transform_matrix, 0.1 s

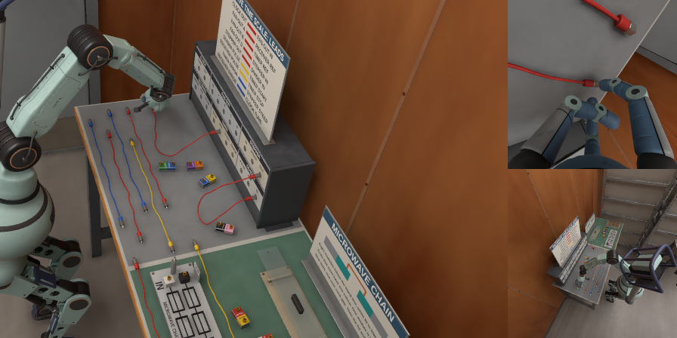R 465 295 33, 6 57 -82, 10 81 57, 31, tips 0 28 103, 18 10 147, -18 10 146. Base. Camera -18 -1400 1418, 36 64 -68, 92 -36 16
matrix: -0.993 0.100 0.057 0.465 0.115 0.813 0.571 0.295 0.011 0.573 -0.819 0.033; gripper: 0.031; thumb: 0.000 0.028 0.103; index: 0.018 0.010 0.147; middle: -0.018 0.010 0.146
base: 0.000 0.000 0.000

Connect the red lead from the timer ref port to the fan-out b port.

matrix: -0.993 0.100 0.057 0.466 0.115 0.813 0.570 0.294 0.011 0.573 -0.819 0.019; thumb: 0.000 0.029 0.103; index: 0.019 0.010 0.146
